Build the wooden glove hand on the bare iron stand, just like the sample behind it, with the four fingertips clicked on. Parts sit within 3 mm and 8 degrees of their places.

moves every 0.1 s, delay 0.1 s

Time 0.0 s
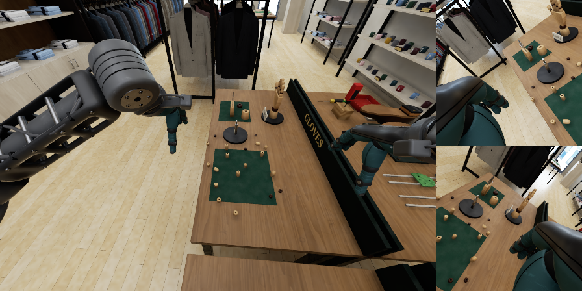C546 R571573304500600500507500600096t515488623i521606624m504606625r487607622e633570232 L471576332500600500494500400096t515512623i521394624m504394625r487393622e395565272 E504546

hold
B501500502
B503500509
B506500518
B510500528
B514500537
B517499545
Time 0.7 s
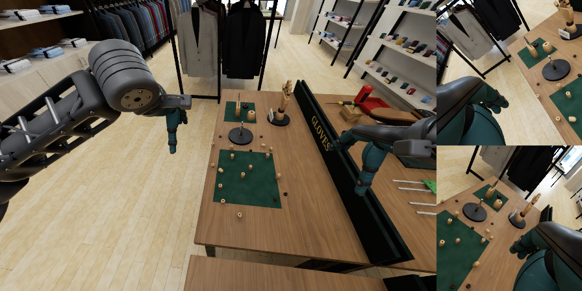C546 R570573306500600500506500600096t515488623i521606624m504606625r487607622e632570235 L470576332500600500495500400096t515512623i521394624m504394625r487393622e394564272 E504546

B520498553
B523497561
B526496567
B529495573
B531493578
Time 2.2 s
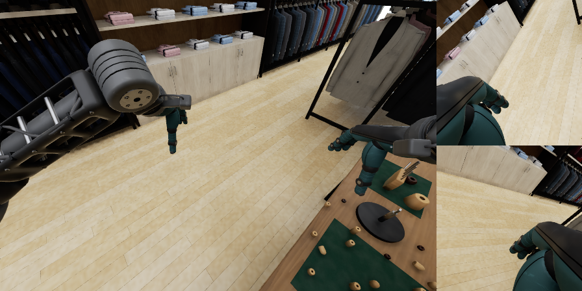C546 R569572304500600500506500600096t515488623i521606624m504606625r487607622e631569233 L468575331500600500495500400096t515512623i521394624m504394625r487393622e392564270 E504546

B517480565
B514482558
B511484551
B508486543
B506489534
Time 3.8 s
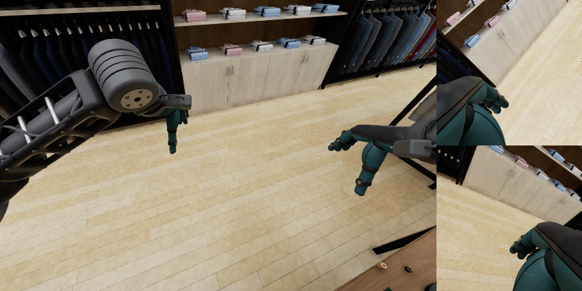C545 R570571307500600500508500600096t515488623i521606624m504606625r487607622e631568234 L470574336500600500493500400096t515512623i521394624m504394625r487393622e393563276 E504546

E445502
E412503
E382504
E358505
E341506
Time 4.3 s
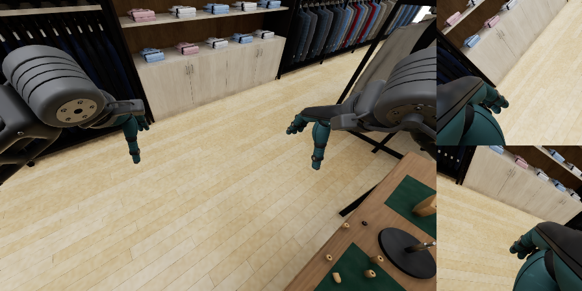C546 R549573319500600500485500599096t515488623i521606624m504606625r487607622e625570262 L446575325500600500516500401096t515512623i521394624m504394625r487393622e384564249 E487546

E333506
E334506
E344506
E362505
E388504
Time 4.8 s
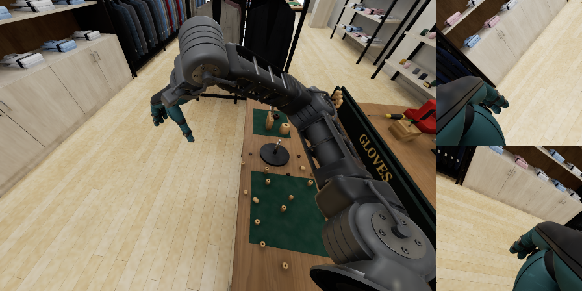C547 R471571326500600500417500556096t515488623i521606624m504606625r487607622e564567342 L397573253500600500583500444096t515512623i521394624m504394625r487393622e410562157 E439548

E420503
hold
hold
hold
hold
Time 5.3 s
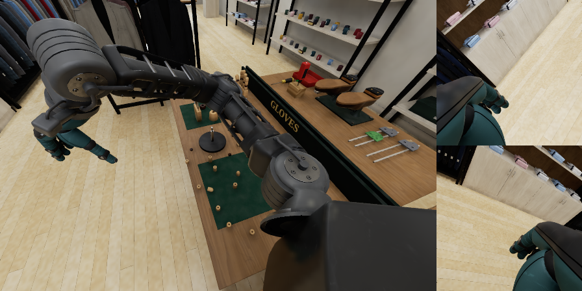C549 R428570306500600500401500511096t515488623i521606624m504606625r487607622e503567364 L396573207500600500600500490096t515512623i521394624m504394625r487393622e454562128 E415549

hold
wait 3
Rr500497501
Ri501500500m501500500r500476499
Ri502500500m502500500r501442481
Ri502500500r502440455
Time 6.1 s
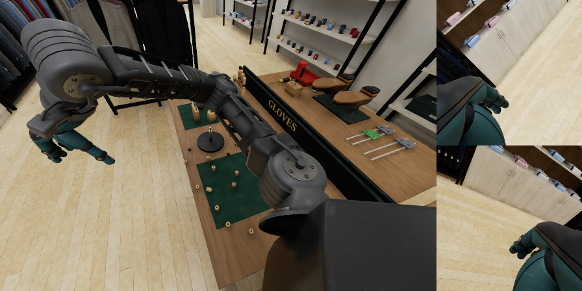C549 R427570305500600500400500509096t515488623i522605624m504606625r487590622e501567364 L397573205500600500600500491096t515512623i521394624m504394625r487393622e455562127 E415549

Rr503462450
hold
Rr501500485
Rr500501494
R500499500 L500499500
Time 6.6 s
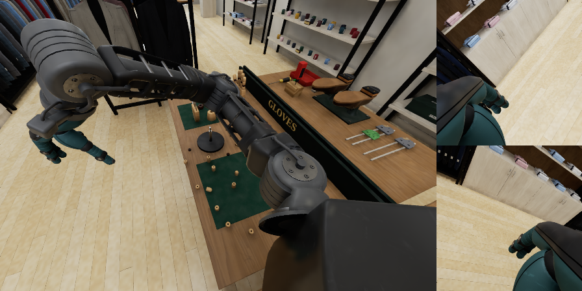C549 R427570305500600500400500509096t515488623i523606624m506606625r490540568e501567364 L397573205500600500600500491096t515512623i521394624m504394625r487393622e455562127 E415549

R500495500e500495500 L500495500e500495500
R500488500e500488500 L500488500e500488500
R500481500e500481500 L500481500e500481500
R500475500e499477499 L500475500e500477501
R500475500e498478499 L500475500e499478502
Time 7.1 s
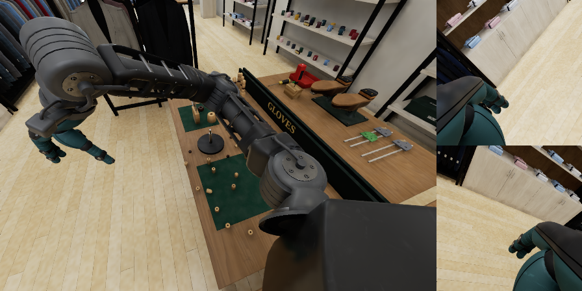C549 R430569304500600500400500510096t515488623i523606624m506606625r490540566e504567364 L399571205500600500600500491096t515512623i521394624m504394625r487393622e457561127 E415549

R500476500e498479499 L500476500e499478501
R500477500e499477500 L500476500e500477500
R500477500e500476500 L500477500e500476500
R500477500e501476500 L500477500e500476500
R500478500e500477500 L500479500e500478500
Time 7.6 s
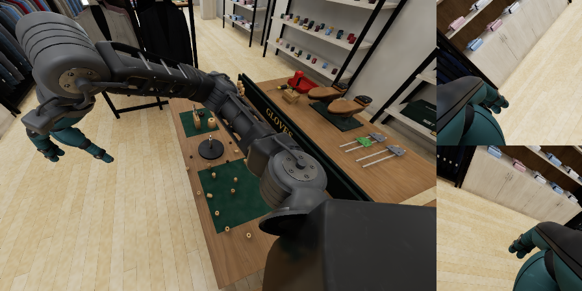C549 R426567303500600500400500509096t515488623i523606624m506606625r490540566e498566363 L396569204500600500600500492096t515512623i521394624m504394625r487393622e455561127 E415549

R500477500e500477500 L500477500e500477500
R500477500e500477500 L500477500e500477500
R500477500e500477500 L500477500e500477500
R500480500e501478501 L500481500e500478499
R500486500e503482501 L500486500e500482499
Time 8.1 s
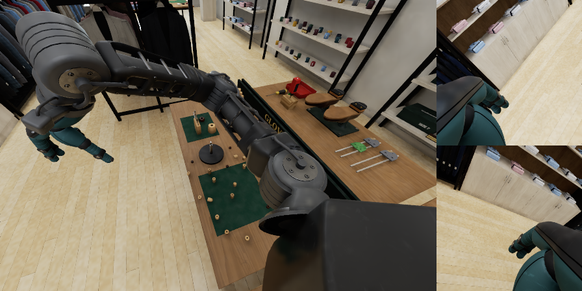C548 R426571303500600500400500510096t515488623i523606624m506606625r490540566e499570361 L395574203500600500600500491096t515512623i521394624m504394625r487393622e453565126 E415549

Le501490498
hold
hold
hold
hold
R497503511500501500500t500505501i500493501m500494500
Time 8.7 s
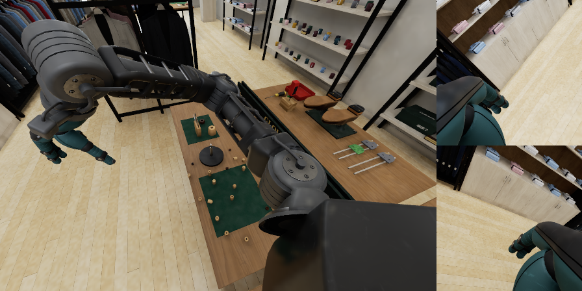C549 R430574305500600500400500510096t515488623i523606624m506606625r490540566e504571365 L400576206500600500600500491096t515512623i521394624m504394625r487393622e458565128 E415549

R493508524500503500500t500512501i500485501m500488500
R491514539500505500500t500512501i501486501m500488500
R491518547500506500500i501496500m500489500
R492521553500507500500t500505500i500498500m500495500
R494522555500508500500t500505500i500498500m500499500
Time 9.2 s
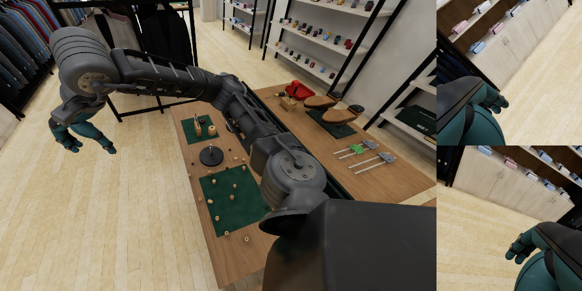C549 R427579319500600500401500516077t515500624i524591626m506593625r490540566e512573368 L400576206500600500600500491096t515512623i521394624m504394625r487393622e458565128 E415549

R497523556500508500500t500517500i499491500m500494499r500500498
R499523557500509500500t500506500i500498500m500497500r500500499
R501524556500509500500t500497500i500501500m501500500
R503524555501510501500r500500501
R506525555501510501500i500502500m500502500
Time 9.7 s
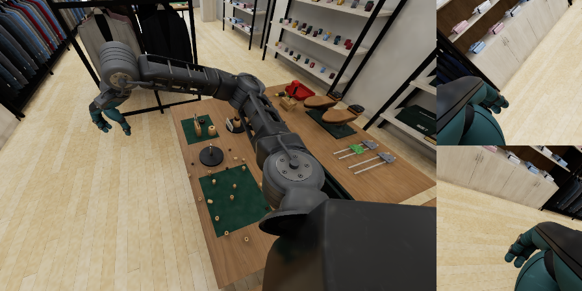C549 R426591348501600500405501530063t515509625i523588626m506588625r490540565e528575372 L400576206500600500600500491096t515512623i521394624m504394625r487393622e458565128 E415549

R509525555500511500500
R511526554500511500500
R513526553500511500500
R515526552500511500500
R517526551500511500500
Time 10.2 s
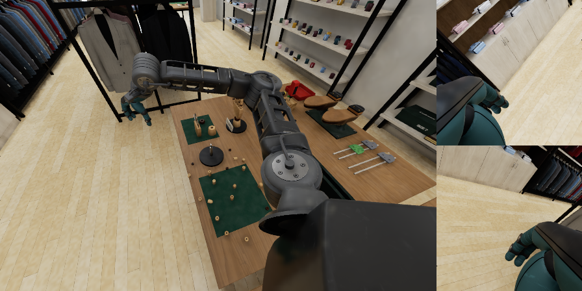C549 R431604375500600500412500547071t515504625i524589626m506590625r490540566e541573372 L400576206500600500600500491096t515512623i521394624m504394625r487393622e458565128 E415549

R519527550501511500500
R521528549501511500500
R523528548500511500500e515499499
R525528548500512500500
R527529546500512500500
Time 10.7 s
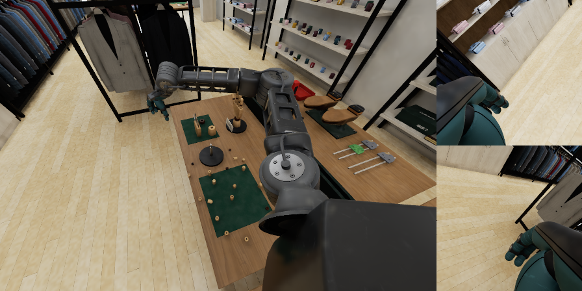C549 R441618401501600500423501563071t515504625i524589626m506590625r490540566e550571372 L400576206500600500600500491096t515512623i521394624m504394625r487393622e458565128 E415549

R529530545501511500500
R530530543501511501500
R532530541500511500500
R534531539500511500500
R535531538500510500500
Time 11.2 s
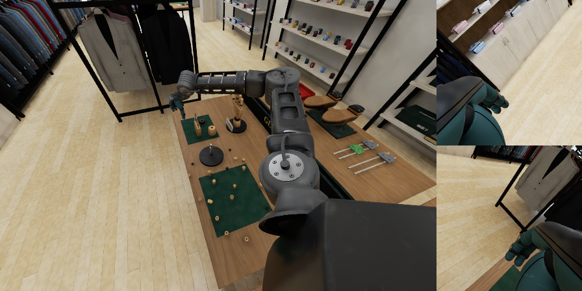C549 R456633423500600500437500578071t515504625i524589626m506590625r490540566e555570371 L400576206500600500600500491096t515512623i521394624m504394625r487393622e458565128 E415549

R535533536500510500500
R536534535500510500500
R537535533501510500500e499505501
R537536530501509500500e498507501
R536538527500508500500
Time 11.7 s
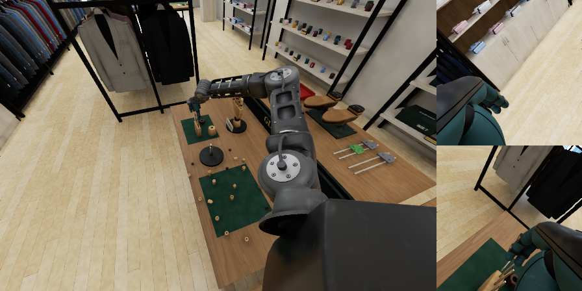C549 R475650442500600500452500588071t515504625i524589626m506590625r490540566e555570371 L400576206500600500600500491096t515512623i521394624m504394625r487393622e458565128 E415549

R536541525500508500500
R532543521501507500500
R526543515501506500500
R517537509500505500500
R509528505
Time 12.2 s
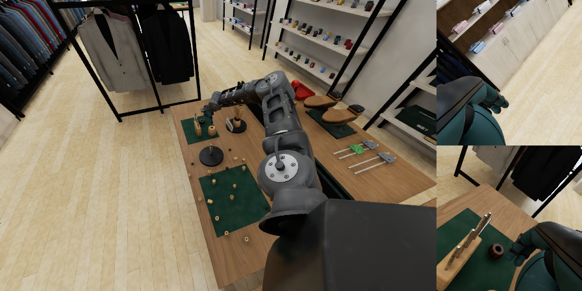C549 R491670453500600500463500593071t515504625i524589626m506590625r490540566e550575372 L400576206500600500600500491096t515512623i521394624m504394625r487393622e458565128 E415549

R503515502500502500500
R501506500
hold
hold
R501509499
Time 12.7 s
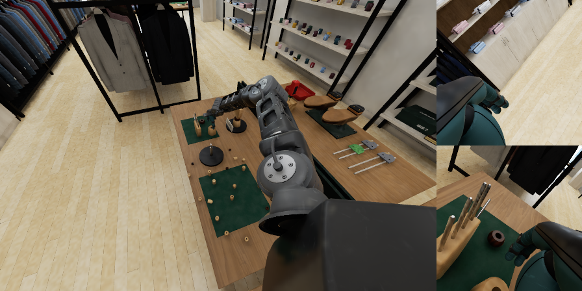C549 R494678454500600500467500594071t515504625i524589626m506590625r490540566e546578372 L400576206500600500600500491096t515512623i521394624m504394625r487393622e458565128 E415549

R503519499
R503526499500500499500
R502525499t500506500i500495500m500494500
R500519500t500512500i500489500m500488500
R500513500i500489500m500488500
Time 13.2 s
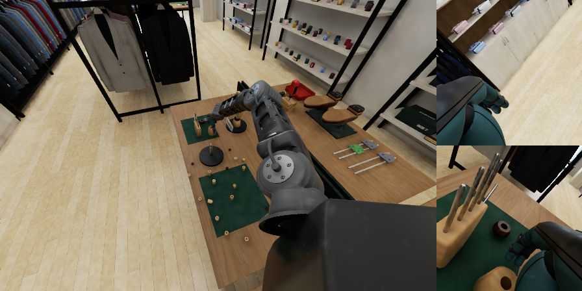C549 R495687454500600500467500594069t515505625i524588626m506589625r490540566e541582372 L400576206500600500600500491096t515512623i521394624m504394625r487393622e458565128 E415549

R500507501t500511500i500489500m500488500
R500503500t500509500i500488500m500488500
Rt500499500i500498500m501500500
Rt501511499i499497499m500498499r500500499
Rt502523495i499493498m500494497r500500497
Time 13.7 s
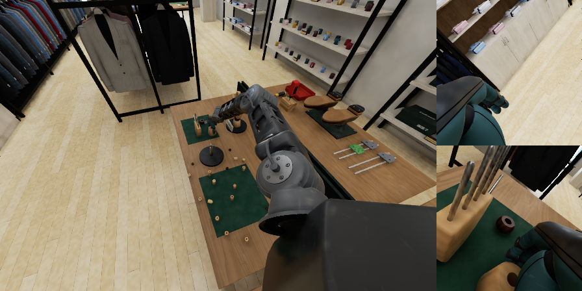C549 R495690454500600500467500594046t515514625i524575626m506574626r490540566e539585372 L400576206500600500600500491096t515512623i521394624m504394625r487393622e458565128 E415549

Rt502530493i499488497m499488496
Rt502527493i499486497r500500497
Rt502529492i498482496m500484495r500500497
Rm500484496
Rr500500497
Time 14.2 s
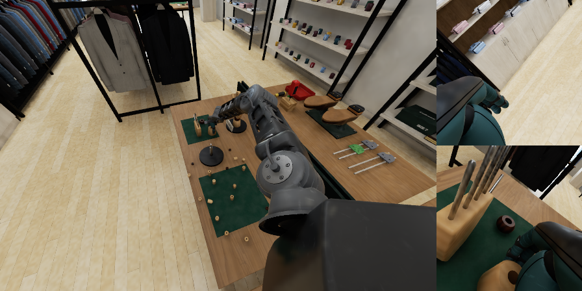C549 R495690454500600500467500594043t515517624i524576625m506575625r490540561e539585372 L400576206500600500600500491096t515512623i521394624m504394625r487393622e458565128 E415549

hold
Ri499484497r500501497
R500499500
R502491498
R505481495r500501498
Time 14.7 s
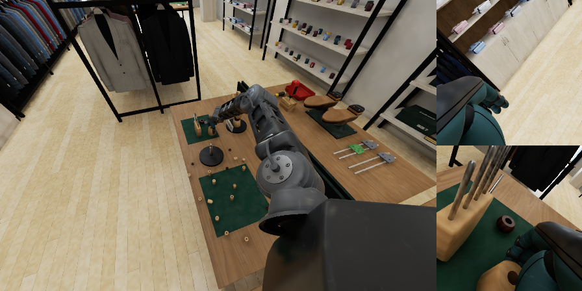C549 R495690454501600500466500594043t515517624i524576625m506575625r490541558e539585372 L400576206500600500600500491096t515512623i521394624m504394625r487393622e458565128 E415549

R514472488
R521468478
R524465468e552463491
R522464461500499500500
R517465458499494500500
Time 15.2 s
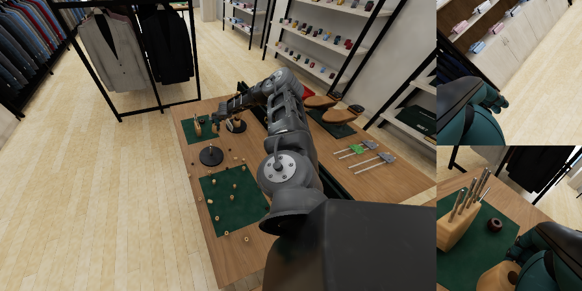C549 R503675444500600501467500594043t515517624i524576625m506575625r490542556e556571371 L400576206500600500600500491096t515512623i521394624m504394625r487393622e458565128 E415549

R511467458499489500500
R504470462499484500500
R498474465499481500500
R493478468499480500500
R489480470499480500500
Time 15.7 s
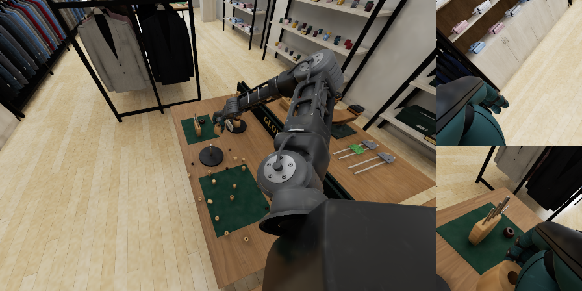C549 R506660425501600501445500584043t515517624i524576625m506575625r490542556e574556362 L400576206500600500600500491096t515512623i521394624m504394625r487393622e458565128 E415549

R486481472500480500500
R483483473500480500500e480467495
R482487477499483500500e475470497
R481491481499486500500
R481494483500488500500
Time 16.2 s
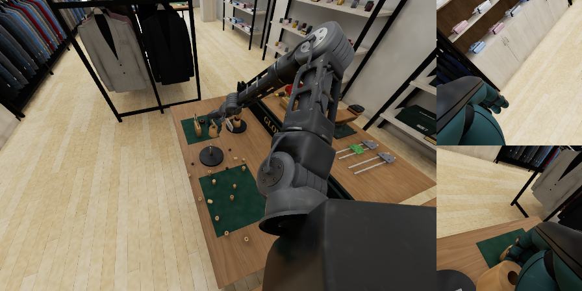C549 R498651412501600501421500562043t515517624i524576625m506575625r490542556e568541359 L400576206500600500600500491096t515512623i521394624m504394625r487393622e458565128 E415549

R483499484500490500500
R485503487499492500500
hold
R496501498
hold
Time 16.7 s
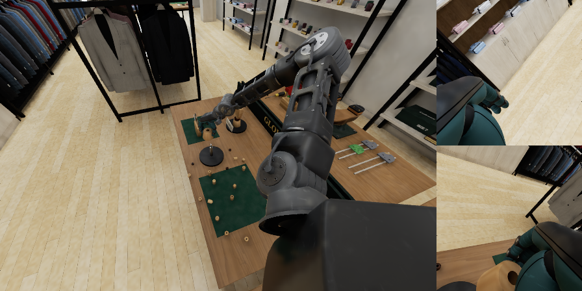C549 R491651406501600500414501551043t515517624i524576625m506575625r490542556e569543360 L400576206500600500600500491096t515512623i521394624m504394625r487393622e458565128 E415549

hold
R505511497501500500500e499504502
R510523493e503510503
R509528491e508520505
R505525495
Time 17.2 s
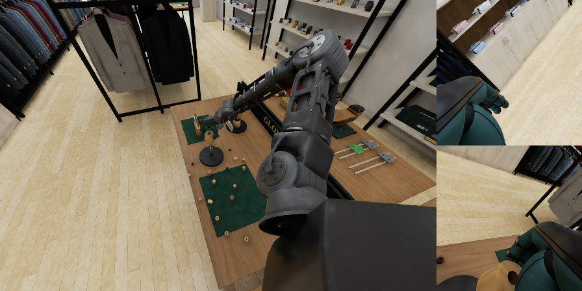C549 R494657404501600501414500551043t515517624i524576625m506575625r490542556e569545360 L400576206500600500600500491096t515512623i521394624m504394625r487393622e458565128 E415549

R502519499
R500515500
R500509500
hold
hold
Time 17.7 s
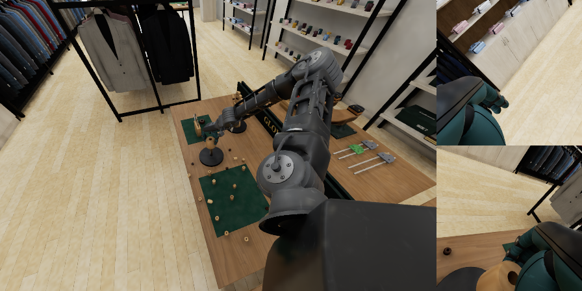C549 R494665403501600501414500551043t515517624i524575625m506575625r490542556e572554362 L400576206500600500600500491096t515512623i521394624m504394625r487393622e458565128 E415549

hold
hold
R500506500501499500500
R500514500
R499519500
R499521500
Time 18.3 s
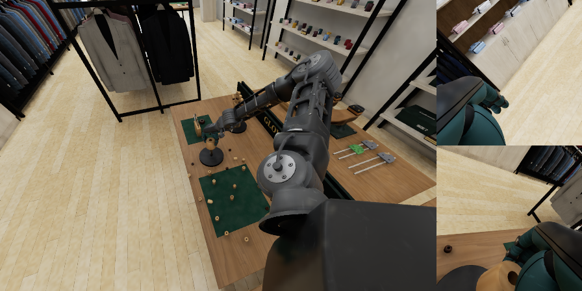C549 R495668403501600502413500550043t515517624i524575625m506575625r490542556e573558363 L400576206500600500600500491096t515512623i521394624m504394625r487393622e458565128 E415549

R499525500
R499528501
R499529501
R499526501t501523496i498488498m500489497r500501500
R499520501t500508499i499496499m500496499
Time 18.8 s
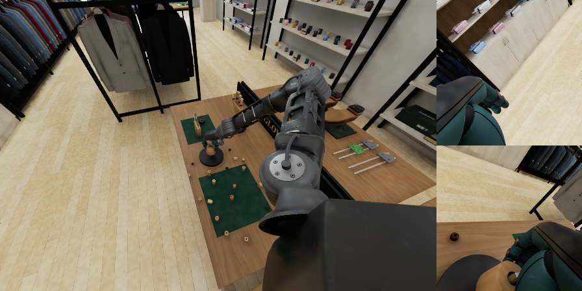C549 R494681403501600501414500550043t515516624i524575625m506574625r490542556e572569365 L400576206500600500600500491096t515512623i521394624m504394625r487393622e458565128 E415549

R499514500t500499500i500501500m500501500r500499500
R500507500t500498500i500504500m500504500r500499500
R500503500t500496500i500506500m500506500
Rt500492500i500510500m500511500r500499504
Ri500507500m500508500r500498506
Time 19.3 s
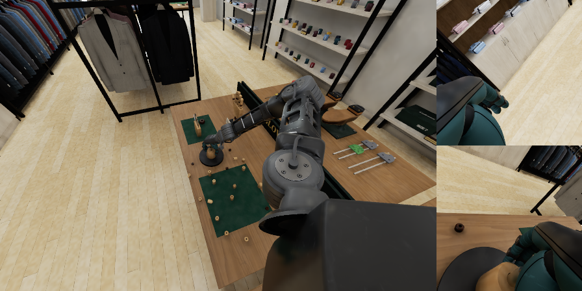C549 R494688403501600502414500550051t515512625i524578625m506578625r490542556e572575366 L400576206500600500600500491096t515512623i521394624m504394625r487393622e458565128 E415549

Rt500497500r500498506
Rr500500506
Rt500502500r500500504
hold
R501500500r500500501
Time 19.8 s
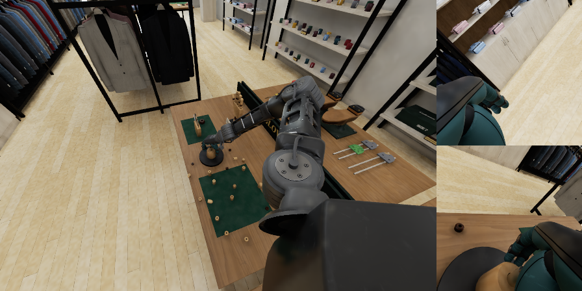C549 R494688403501600502414500550063t515507625i524585625m506586625r490540565e572575366 L400576206500600500600500491096t515512623i521394624m504394625r487393622e458565128 E415549

Rr500500501
R501500500
hold
hold
R500488500
R500476500
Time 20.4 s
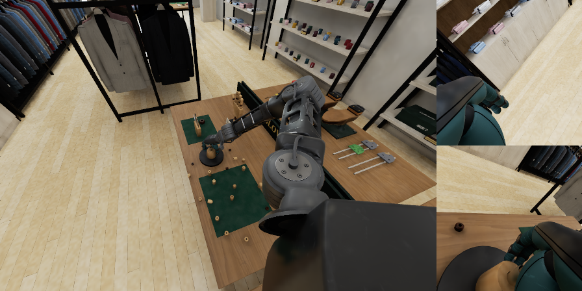C549 R495688403501600502414500550063t515508625i524585625m506586625r490540566e572575366 L400576206500600500600500491096t515512623i521394624m504394625r487393622e458565128 E415549

R500464501
R501457501499501500500m500499500
R504453506499504502500t500507500i499496500m500496500r500500499e503459491
R507453513498508505500t500500499i500499500m500499500r500501500e505461488
R513456524497512508500t500509499i499495500m500495499r500500499
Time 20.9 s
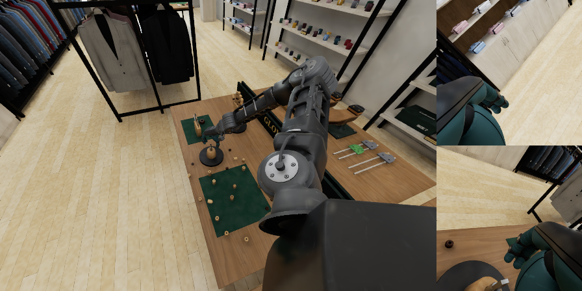C549 R495670404500600501415499552060t515509625i524585625m506584625r490540566e573559363 L400576206500600500600500491096t515512623i521394624m504394625r487393622e458565128 E415549

R517461533497515510500t500498500i500501500m500501500r500500501
R515467539497516511500
R513472539496517511500
R511476539496517510500
R509478539496517510500
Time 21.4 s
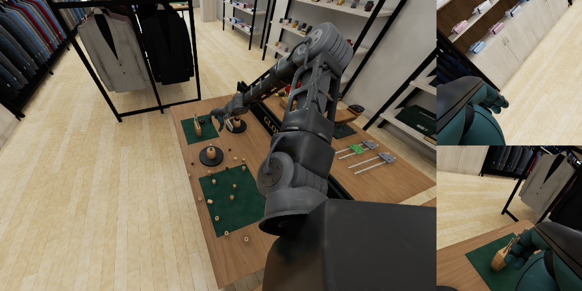C549 R501650420483599498431489572059t515510624i523584625m506584625r490540566e566540359 L400576206500600500600500491096t515512623i521394624m504394625r487393622e458565128 E415549

R506480538497517511500
R503482538497517511500
R500484538497517511500
R498485539497516510500
R495486538497516510500
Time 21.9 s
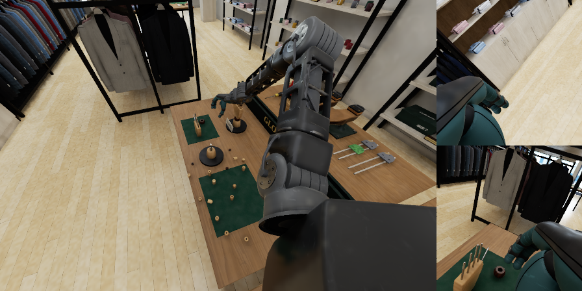C549 R503640439464593500458484589059t515510624i523584625m506584625r490540566e560539361 L400576206500600500600500491096t515512623i521394624m504394625r487393622e458565128 E415549

R493488538497517511500
R490491538497517511500
R486493539497517511500
R482497539497517510500
R479501539497517510500
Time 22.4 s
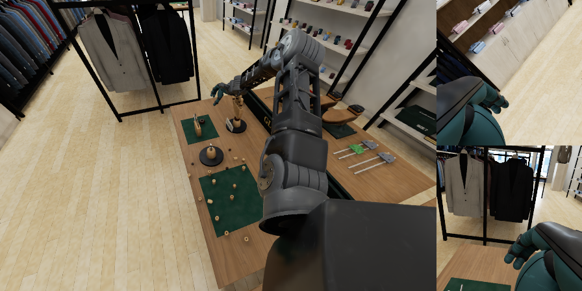C549 R498634459448585507489485598059t515510624i523584625m506584625r490540566e554545365 L400576206500600500600500491096t515512623i521394624m504394625r487393622e458565128 E415549

R476510538497517511500
R475518535497516510500
R481522524498513508500e494547509
R488520515499509505500e498540506
R490518511500507504500e496533504
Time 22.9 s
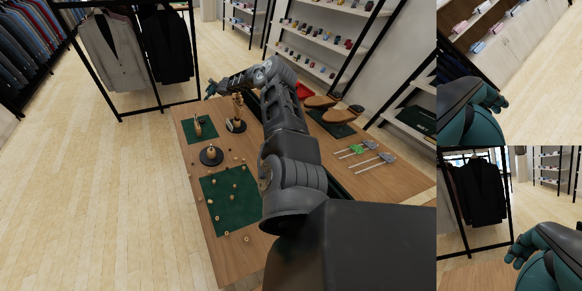C549 R487639476437576518518491598059t515510624i523584625m506584625r490540566e547564371 L400576206500600500600500491096t515512623i521394624m504394625r487393622e458565128 E415549

R490519508499506504500e491527503
R492519506499505504500e488523502
R495522504499505504500e488521501
R497520502499505503500e490517500
R498512501
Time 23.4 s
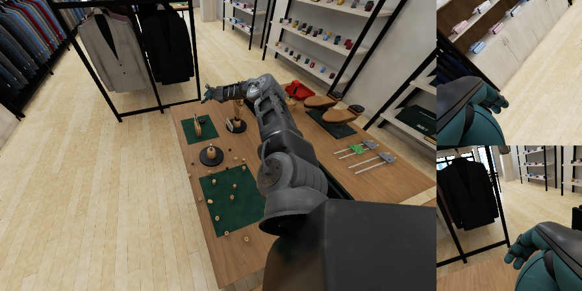C549 R483649480434571524528494596059t515510624i523584625m506584625r490540566e544577372 L400576206500600500600500491096t515512623i521394624m504394625r487393622e458565128 E415549

hold
hold
hold
L500501500
R500505500e501505500 L500505500e500506501
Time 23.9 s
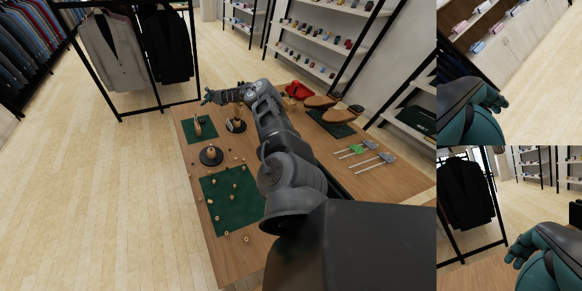C549 R482652480434571525531495595059t515510624i523584625m506584625r490540566e542580372 L400576206500600500600500491096t515512623i521394624m504394625r487393622e458565128 E415549

R501512500e501512500 L500512500e500513501
R501521499e501520500 L500520500e500521501
R500525500e500524500 L500525500e500525500
R499530500e498529500 L500530500e500528499
R500530500e497528500 L500530500e500527499
